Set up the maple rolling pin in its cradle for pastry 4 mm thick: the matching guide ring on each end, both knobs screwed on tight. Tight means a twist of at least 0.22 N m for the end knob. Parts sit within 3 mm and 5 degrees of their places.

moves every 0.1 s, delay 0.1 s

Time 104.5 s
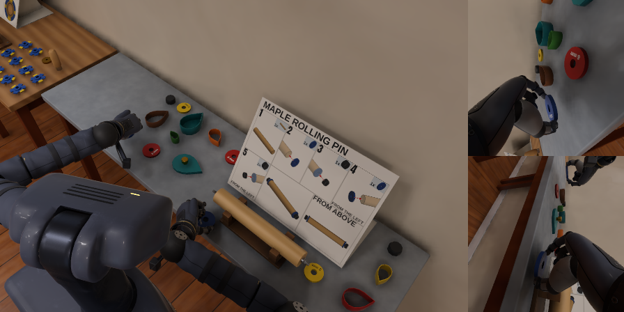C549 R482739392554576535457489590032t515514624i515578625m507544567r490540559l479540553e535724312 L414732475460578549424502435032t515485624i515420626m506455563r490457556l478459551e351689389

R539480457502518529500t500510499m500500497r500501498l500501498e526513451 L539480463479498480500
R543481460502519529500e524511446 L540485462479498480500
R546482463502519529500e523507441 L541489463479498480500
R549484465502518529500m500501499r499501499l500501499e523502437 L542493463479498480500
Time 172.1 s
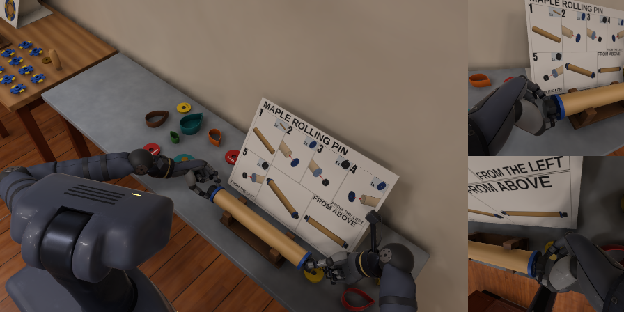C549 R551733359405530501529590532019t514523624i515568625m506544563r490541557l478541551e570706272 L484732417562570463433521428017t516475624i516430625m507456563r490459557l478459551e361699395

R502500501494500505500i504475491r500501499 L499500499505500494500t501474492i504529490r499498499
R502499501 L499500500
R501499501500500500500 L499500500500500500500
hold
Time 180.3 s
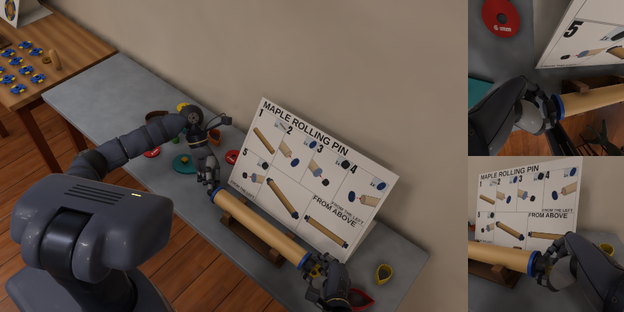C549 R550733358453570554567488573018t514522624i515568624m507543571r490540562l479540556e563704235 L485733418511538408464415461018t516476624i516431625m506457571r490460562l479461556e397704415

R504500504471500526500i503477493m500500497r500500497l500500498 L498496499525500476500m500500497r500500497l500500498
R504501504470499527500m500500497l500500498 L497497498525500476500
R504502504470499527500 L497497497525500476500m500500497r500499497l500499498
R503502504471499527500t505530490i504477492m500500497r500501497l500501498 L497497497525500476500
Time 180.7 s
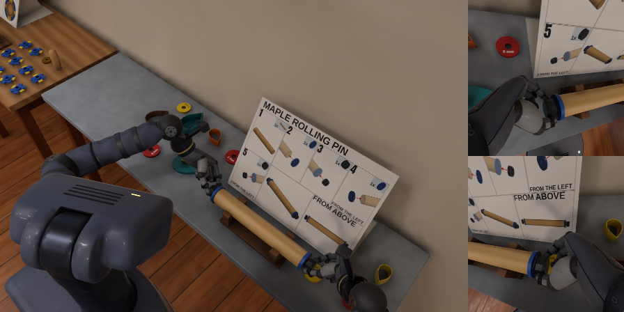C549 R551733359426563525560544566019t514522624i515568625m507543567r490540559l479540553e570702252 L485733418529563428441452435018t516476624i517430625m506456567r490460559l479460554e378701408

R503502504471500526500 L496498497525500476500m500500497l500499498
R503503504471500525500 L496499497525500477500
R502503503474499524500m500501498r499501499l500501499 L497499497523500478500i502528490m500499498r500499499l500499499
R502502503481499518500 L497499497517501483500
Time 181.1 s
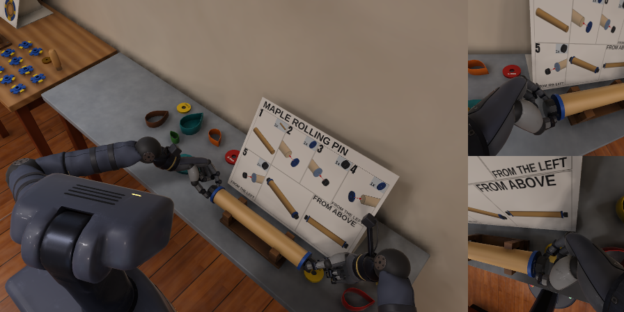C549 R551734359405532502531589534018t514523624i516568625m507544564r490541557l478541552e572703270 L485732417555571456433507426017t516476624i516430625m507456564r490459557l478459552e364697400

R501501502487500512500 L498499498511500489500
Rm500501499r500502499 L498500500505500495500m500499499r499499499
R501499502
R501499502500500500500
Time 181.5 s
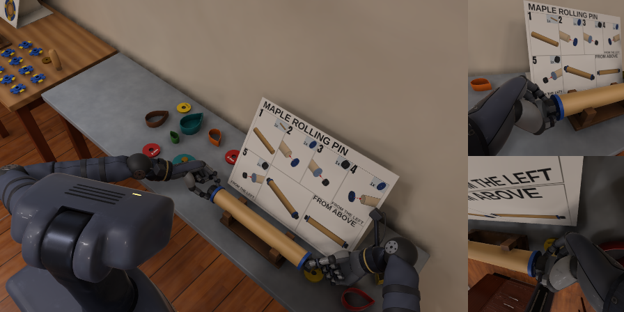C549 R551734359402522498521595523019t515523624i516569625m507545563r490543556l478541551e572703275 L485732417562570463433521429018t515475624i514430625m506455563r490458556l478459551e361696397

hold
Rt503522494i502481494 Lt502480494i504522494
Rt501508499i500493499 L499500501t500493499i501508499
R501499502502500499500t500499500i500501500 L499500501498499501500t500501500i500499500
R501498501505500496500t501498500i501502500 L500500501495499504500t500502500i500498500
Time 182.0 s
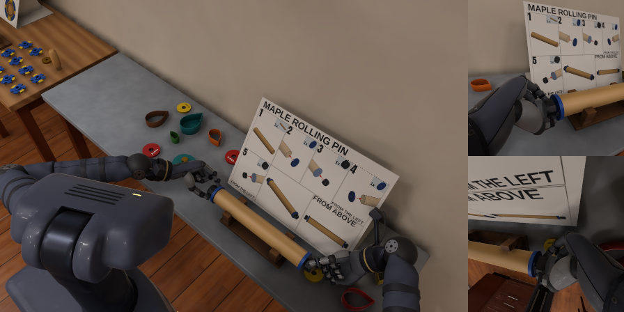C549 R551734359403523498521595524021t513522624i515570625m507545562r490543556l478541551e572703276 L484732417562569463434521428020t515476625i514428626m506455562r490458556l478458551e361696397

R500498500510500492500t501497500i501503500 L501500502491500508500t500503500i500497500
R499498499517500485500t501496500i501503500 L502500504484500514500t500504500i500497500
R499497498523501479500t500495500i500506500m500499505r500498504l500500503 L502501504479500520500t500506500i500495500m500501505r500500503l500501502
R499496497526501476500t500497500i499504500m500498507r500499503l500499503 L503501504476500523500i500497500m500502507r500501504l501502506
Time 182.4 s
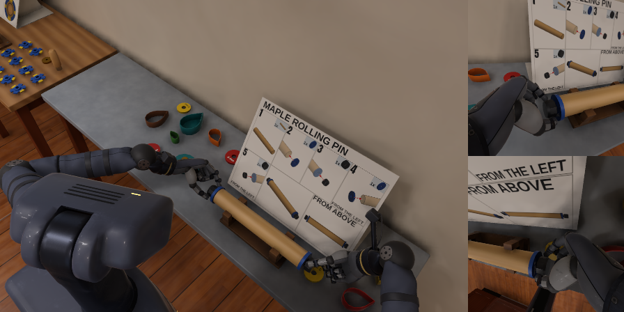C549 R551733359410542506540580544027t514518624i516574625m507545563r490543556l478541551e572703265 L485733418548570448433491427026t515480624i514424626m506455563r490458557l478459552e367697403

R498496497528500475500m500498508r500498507l501498506 L503501504474500524500i501499500m500501508r500502507l500501504
R497497497528500474500m499500506r500499504l500499504 L503501503474500524500t500501500m500500506
R497498497528501474500m499500505r500500504l500500503 L503502503474500524500m500500505r500500503l500500502
R497498496529501475500r500500502l500500502 L503503503474500524500r500500502
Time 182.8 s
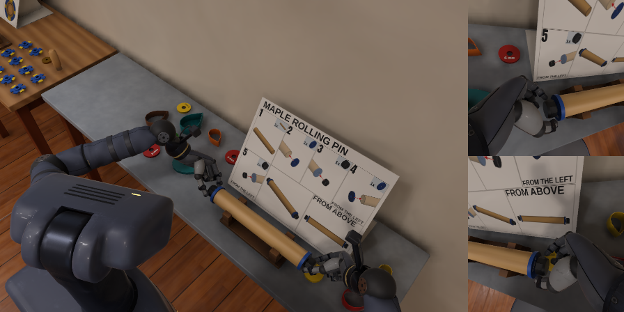C549 R551733359432567529564535569029t514516624i515577625m506543572r490541563l478540557e569702247 L485733418525557422445442440029t515483624i515423626m506456572r490460563l478460556e384702411

R496499496529500475500m500500502r500500502 L503504502475501524500r500500502
R496500496528500475500r500500502 L502504501476501524500r500500502l501500502
R497500497526500477500r500500502l501500501 L501504501477501522500
R497501497519500483500r500499501 L501503501483500516500
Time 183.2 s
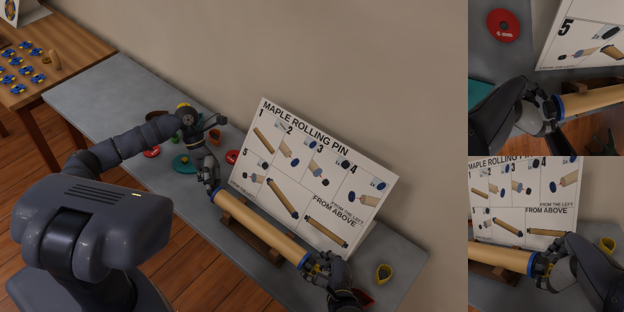C549 R551732358457569558566480573029t514516624i515577625m506543574r490541565l478540558e560706232 L486733418509530405471410468029t515483624i515423626m506457574r490460566l479460559e403704416

R498502498512501490500r500499501 L501502501489500510500l500501501
R500502499506501495500l500499501 L500501500495500505500
hold
hold
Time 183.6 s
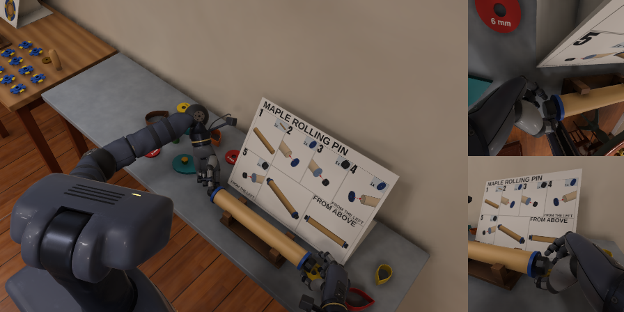C549 R550733358465566566563465569029t514516624i515577625m506543574r490540566l479539560e555710229 L486733418507521402480405478029t515483624i515423626m506457574r490460566l478461560e409704417

hold
R500500500
Rt501504500i500496500 Lt500496500i500505500
R500499500500500501500t500512500i500488500 Lt500488500i500513500
R500499501499500502500 L499500500501500499500t500488500
Rt500503500i500498500 L499500500502500499500t501493499i501507498l501500499
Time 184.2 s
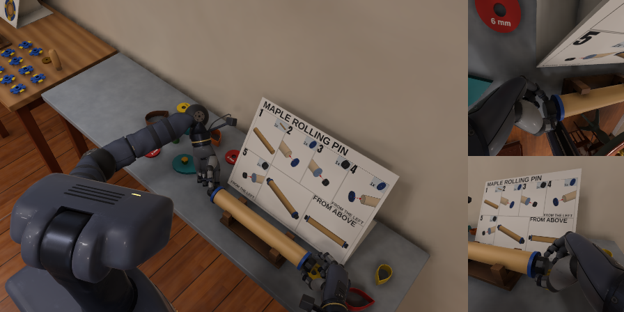C549 R550732358463566565564467569020t514521625i515569626m506543574r490540566l479539560e555710229 L486733418507522403479405477020t515478625i515429626m507457574r490460566l478461560e408704417

R500500501498500501500t502511497i502492497m500500498r500500498l500501498 L500500500502501499500t501484496i502516495m500500497r500500497l501499498
R501500501495500504500t503522494i503482494m500500497r500500497l501500497 L500500500504501496500t502474491i504526490l501500497
R501499502491500509500t503528491i503476491m500500497 L500498500508500492500t502472491i504527491m500500497r500500497l501500497
R502499503484500515500t503527492i503477493m500500497r500500497l501501497 L499497500514499487500t502470490i504528490m500500497r500500497l501500498
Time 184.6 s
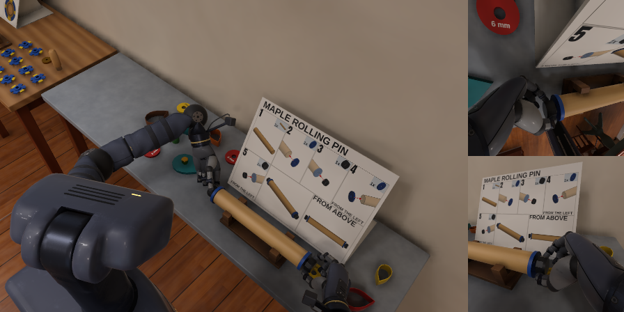C549 R550733358459568560566477571019t514522624i515568624m506543571r490540564l479539557e559707231 L486733418508528404473408471018t515477624i515431625m507456571r490460563l479461557e405704417

R504500504477500521500t504529491i504475492m500500497r500500497l501501497 L498496500520500482500t502471491m500500497l501500498
R505500504473500524500m500500497 L497496499524500478500m500500497r500500497l500500498
R504501504472500525500i503476492m500500497r500500497l500500498 L497497499525500477500m500500497l500500498
R503501504471499526500m500500497l500500498 L496497498525500477500
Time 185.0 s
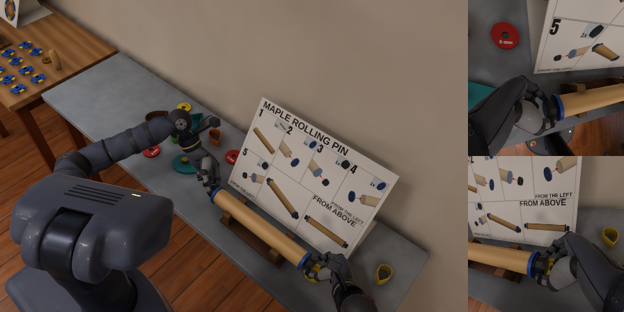C549 R551733359435568535566526571019t515522625i517567625m506543568r490540560l479540554e568701244 L485733418520554418449435444018t515477624i514431625m507456567r490460560l479461554e389703412

R503501504471499527500 L496497498525500476500m500500497r500499497l500499498
R503502504471499526500t503530490m500500497r500501498l500501498 L496498498525500476500
R502502504472499526500 L495498497525500477500
R502502504472500525500 L495499497524500478500m500499498r500499498l500499499e465483482
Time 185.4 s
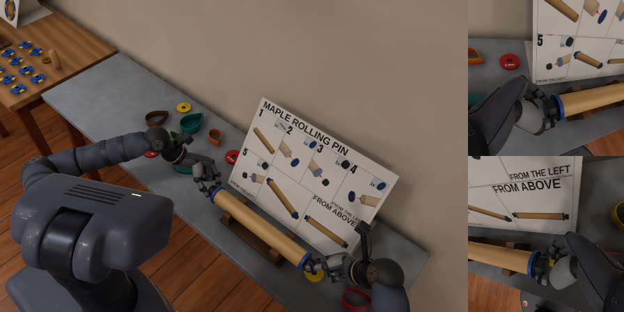C549 R551733359412546509545575549018t514522624i516568625m506543564r490541558l479541552e572702262 L485733417542570442433480428018t516476624i514430625m507456565r490459557l479460552e371698405

R502502503474500523500t504530490m500501499r499501499l500501499 L496499497522500479500e472485484
R501502502481499518500 L496499498517500483500
R501501502488499512500 L497499499511500489500t501472491r500498499l500499499
R501500501494500506500t505529491i503475491m500501499r500501499 L498499499505499495500
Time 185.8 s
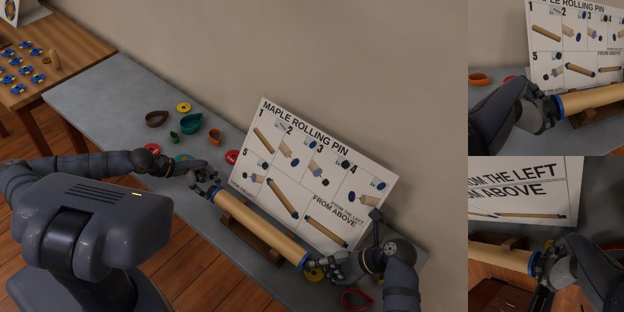C549 R551734359403522498521595524019t515523624i516568625m506544563r490541557l478542551e572702275 L485733417559570460432515428018t515476624i514430625m507455563r490458556l478459551e362695399

R500499501
L498499500500500499500
hold
hold
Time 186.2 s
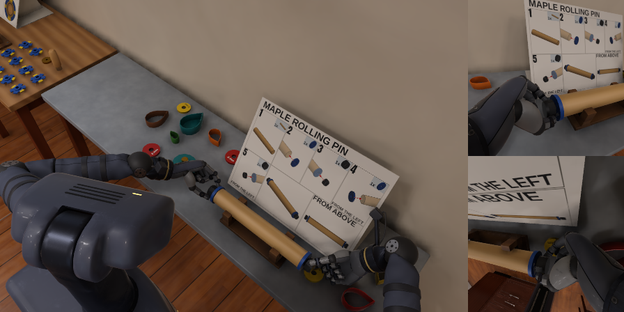C549 R551734359402521498520595523019t515523624i515568625m506545563r490542556l478542551e572702276 L485732417560570461433518428018t515476624i514430625m507455563r490457556l478458551e362695399

R500499501501500499500t503522494i503481494 L499499501499500501500t501479494i504522494
R500499501502500498500t501508499i501493499 L499499501498500502500t500493499i501508499
R500498501504500496500t500499500i500501500 L499499501495500504500t500501500i500499500
R500498500509500492500t500498500i500502500 L500500502492500507500t500502500i500498500
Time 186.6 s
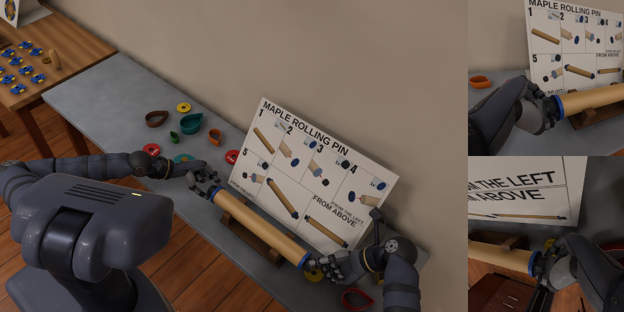C549 R551733359403524498523594525021t514522625i514570625m506545563r490542556l478542551e572702275 L485732417558570459433513427020t514477625i514428626m507455563r490457556l478458551e363695399

R500497500516501485500t500497500i500502500e503496474 L501501503485500513500t500503500i500497500
R499496498522501480500t500496500i500503500 L502501504479499519500t500504500i500496500
R498497497526500477500t501494500i501506500m500499505r500500503l501498502 L503501504477500522500t500506500i500495500m500501505r500502504l501502504
R498497497527500475500t501496500i501505500m500498507r500499504l501498506 L503501504475500524500t501504500i501497500m500502507l500501503
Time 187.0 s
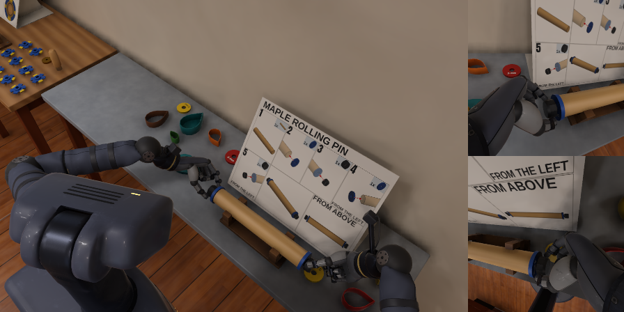C549 R551733359413548510546573551027t514518624i514574625m506545563r490542557l478541551e572701261 L485733418541568440434476428026t514481625i514424626m507456564r490457556l478459551e371698405

R498497497528501475500t501498500m500499508r500498507l500499504 L503501503475500524500m500502508r500502507l501502506
R497497496528501475500m500500506l500499503 L503502503475500524500m500500506l500501503
R497498496528500475500t500501500m500500505r500499505l500500502 L503503502475500524500m499499504r500500502l500500503
R497499496528500475500r500500502 L503503502475501523500r500500502l500500502
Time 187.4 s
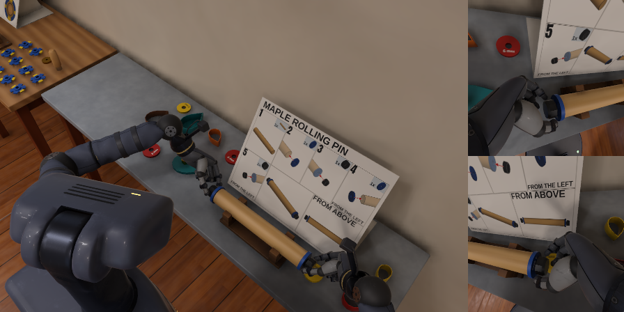C549 R551733359436569535565524572030t515516624i515577625m506544572r490540564l479539556e569700243 L485733418520551416452431447028t515483624i515423626m507457573r490459563l478460557e390702413

R497500496527501476500r500500502l500500502 L502504502476501523500r500500502
R496500497525501478500l500500502 L501504501478501521500m500500501
R496500498519500484500 L501503501484500516500r500500502l500500501
R498501498512500490500 L500503500490500510500
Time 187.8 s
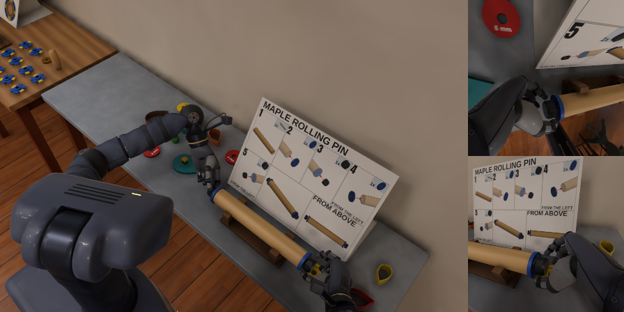C549 R550732358459569560565477572029t515517624i515577625m506543574r490540566l478539559e560705232 L486733418508526404476407473029t515483624i515423626m506457574r490459565l478460558e406704417

R500501499506501495500 L500502500495500505500r500501501
Ll501501501
hold
R501501500500500500500
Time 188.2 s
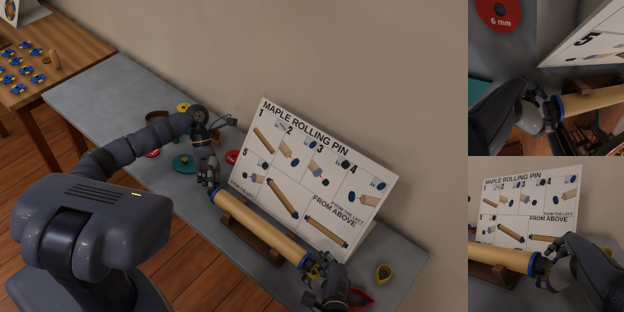C549 R550732358462567564565470570029t515517624i515577625m506543574r490540566l478539559e558707230 L486734418506521403480405478029t515483624i515423626m506457574r490460566l479461560e409704417

hold
hold
R500500500499500501500t500504500i500496500 L499499500t500496500i500505500
R500500501t500512500i500488500 L499499500501500499500t500488500i500513500
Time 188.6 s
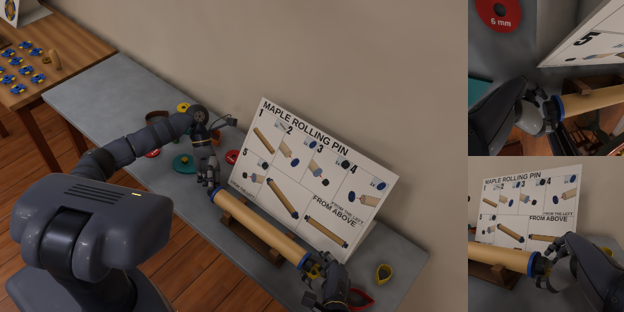C549 R550732358462567563565471570028t515517624i515577625m506543574r490540566l478540559e558707230 L486734418506522403480405478028t515483625i515423626m506457574r490460566l479461560e408704417

R500500501499500501500i500488500 Lt500488500
R500500500498500502500t500503499i500498499 L500500500502500498500t500493499i500507499m500500499l500499499
R501500501495500504500t501511497i501492497m500500498r500501498l501500499 L500499500504500496500t501484496i502516495m500500497r500500498l500499498
R502500502491500508500t502521494i503482494m500500497r500500497l501500497 L500499499508500493500t502474491i504526490r500500497l501500497
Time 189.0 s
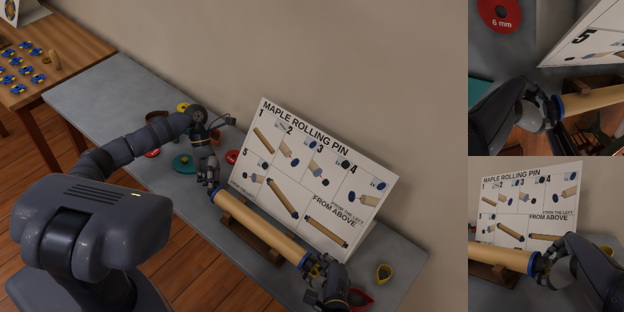C549 R550733358459568561566476571020t515522624i515570625m506543574r490540565l478539559e560706231 L485733418507525403476406474019t515477625i515430626m506457573r490460565l479461559e407704417

R503499503484500514500t502527491i503476492m500500497 L499497499515500487500t502472491i504526490m500500497l501500497
R504499503478500520500t503527492i503478493m500500497r500500497 L498496499520500481500t502470490i504528490m500500497r500500497
R504500504474500523500t503530491i503476492m500500497r500500497l500500498 L498496499523500478500m500500497r500500497l500500498
R504500504472500525500m500500497l500500498 L498496499525500477500m500500497l500500498
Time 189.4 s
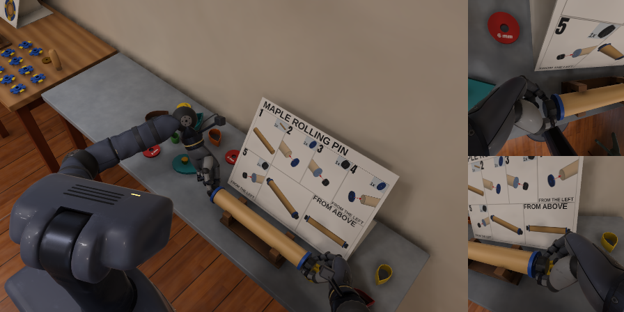C549 R551733359441570540567515573019t514522624i516567624m506543570r490540562l479540556e568699241 L485733418516547413455426451018t516476624i514430625m506456569r491460562l479461556e393703414

R504501504472500526500i503477492m500500497r500500497l500501498 L497497498525500477500i505529490m500500497r500500497l500500498
R504501504472499526500m500500497l500501498 L496497498525500477500
R503502504472499525500 L496498498525500476500m500500497r500499497l500499498
R503502503472500525500t504530490m500500497r500501498l500501498 L496498498525500476500
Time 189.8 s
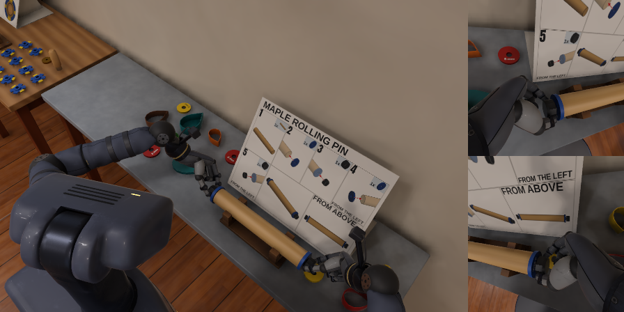C549 R551733359416553514551566556019t514522624i516568625m506543566r490540559l479541553e573700258 L485733417536567435436468431017t516476624i514430625m506456566r491460559l479460553e375699407

R503502503473500524500 L496498498524500477500
R502502503475499523500 L496499497522500479500t501472491m500499498r499499499l500499499
R502502502481500517500m500501499r500501499l500501499 L497499498517500484500e481490489
R501501502488500511500t505528491 L498499499511500489500
